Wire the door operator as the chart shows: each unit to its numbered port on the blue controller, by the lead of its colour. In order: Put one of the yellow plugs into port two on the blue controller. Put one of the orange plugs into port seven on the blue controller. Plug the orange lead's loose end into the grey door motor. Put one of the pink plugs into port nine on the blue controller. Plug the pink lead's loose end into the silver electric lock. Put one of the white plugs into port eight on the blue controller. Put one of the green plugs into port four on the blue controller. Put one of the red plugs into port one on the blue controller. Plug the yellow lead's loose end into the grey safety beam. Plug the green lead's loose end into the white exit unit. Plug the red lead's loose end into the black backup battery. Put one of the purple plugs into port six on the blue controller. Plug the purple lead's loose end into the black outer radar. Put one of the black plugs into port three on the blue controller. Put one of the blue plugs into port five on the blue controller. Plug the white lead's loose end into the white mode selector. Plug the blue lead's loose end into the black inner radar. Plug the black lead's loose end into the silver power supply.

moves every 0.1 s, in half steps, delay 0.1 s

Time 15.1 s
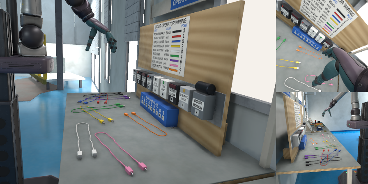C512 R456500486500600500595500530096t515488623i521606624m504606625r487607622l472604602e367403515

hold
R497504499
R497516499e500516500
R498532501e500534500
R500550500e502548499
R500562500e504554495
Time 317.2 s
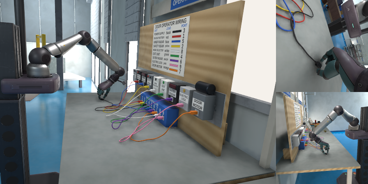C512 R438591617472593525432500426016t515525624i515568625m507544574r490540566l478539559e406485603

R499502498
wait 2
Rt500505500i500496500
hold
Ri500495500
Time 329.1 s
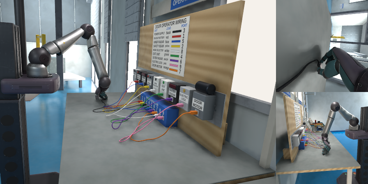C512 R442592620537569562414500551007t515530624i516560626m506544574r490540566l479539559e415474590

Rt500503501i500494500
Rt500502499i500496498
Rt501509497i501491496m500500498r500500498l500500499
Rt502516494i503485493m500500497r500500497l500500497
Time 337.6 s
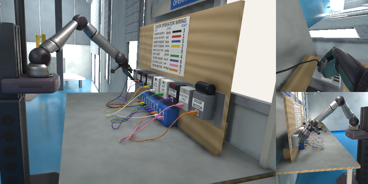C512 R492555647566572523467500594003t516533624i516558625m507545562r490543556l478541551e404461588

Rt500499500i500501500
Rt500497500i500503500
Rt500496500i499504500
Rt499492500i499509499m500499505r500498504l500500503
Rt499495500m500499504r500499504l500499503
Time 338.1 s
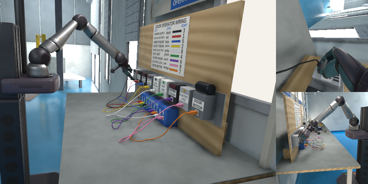C512 R492554647566572522467500595009t516529624i515562626m507545562r490543556l478541551e403461588

Ri500505500m500499507r500498507l501498506
R494496497t500500501m500500504l500499504
R475478491r500500503l500500503
R449456482m500500502r500500502l500500502
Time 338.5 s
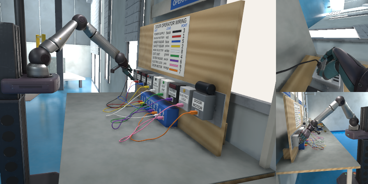C512 R491554647566572522467500595016t515525624i515569625m507544570r490540563l478540557e403460587

R416440471502500499500m500500502r500500502l501499502
R390434462501500497500m500500502l500500501
R371436457503500496500m499500502r500500501l500500501e403416437
R361438456502500495500m499500502e397420425
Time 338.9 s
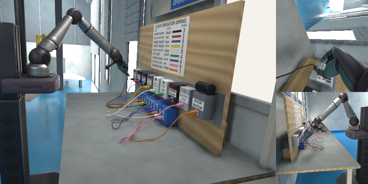C512 R478545643567571523467500595016t515525625i515569626m507543572r490541565l478539559e390447580

R358444453m500500502e400426414
R360450454501500497500
R376458457501500497500
R396468464
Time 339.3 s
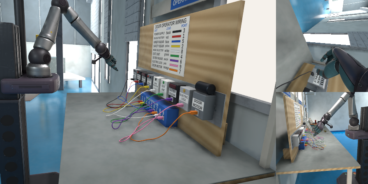C512 R455536636569569524467500595016t515525625i515569626m506543574r490541566l478539559e374436564

R432480476
hold
hold
hold
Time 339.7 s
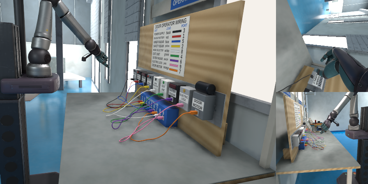C512 R444533632569568524467500595016t515525625i515569626m507543574r490541566l478539559e370433557

hold
hold
hold
hold
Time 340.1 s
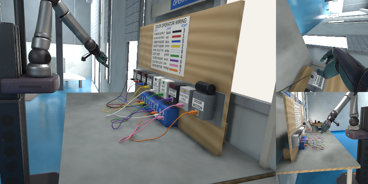C512 R444533632569568524467500595016t515525625i515569626m507543574r490541566l478539559e370433557

hold
hold
hold
hold
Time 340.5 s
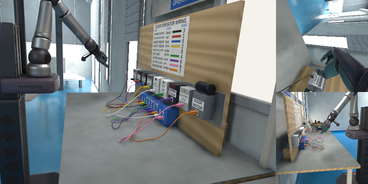C512 R444533632569568524467500595016t515525625i515569626m507543574r490541566l478539559e370433557

done
